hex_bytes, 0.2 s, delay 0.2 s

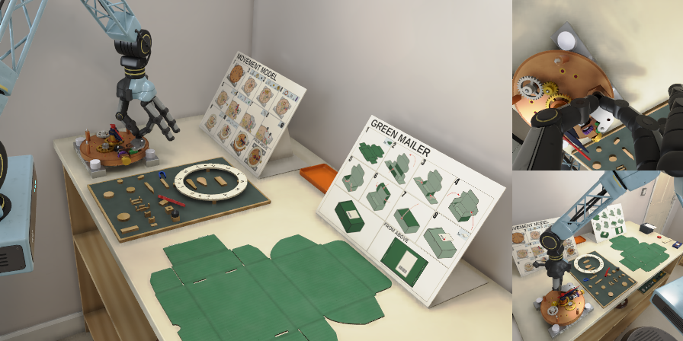R -334 716 1568, 0 100 0, 99 0 -16, 0, tips 0 -10 172, 30 112 167, 0 12 175, -30 112 167. Base. Camera 804, 2 47 88, 100 -5 0

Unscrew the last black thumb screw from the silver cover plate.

7F58057FD7F681632CFF280081F7F18007C98178007DB7E98007C9824800800800
